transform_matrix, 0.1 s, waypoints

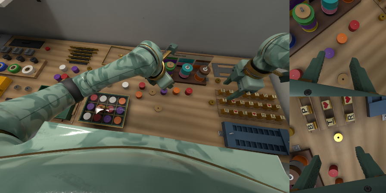R 405 -312 143, -1 1 -100, -100 -1 1, 65. L 402 -46 158, 31 -40 -86, -80 -61 0, 47. Base. Camera 121 8 568, 43 6 -90, 14 -99 0
right matrix: 0.009 -1.000 -0.010 0.405 -1.000 -0.009 0.008 -0.312 -0.008 0.010 -1.000 0.143; gripper: 0.065
left matrix: 0.523 -0.795 0.307 0.402 -0.686 -0.606 -0.403 -0.046 0.506 0.000 -0.863 0.158; gripper: 0.047
base: 0.000 0.000 0.000

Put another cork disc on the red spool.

right matrix: 0.019 -1.000 -0.007 0.405 -1.000 -0.019 0.008 -0.312 -0.008 0.006 -1.000 0.143
left matrix: 0.453 -0.854 0.254 0.367 -0.741 -0.520 -0.426 -0.041 0.496 0.005 -0.869 0.160
base: 0.000 0.000 0.001
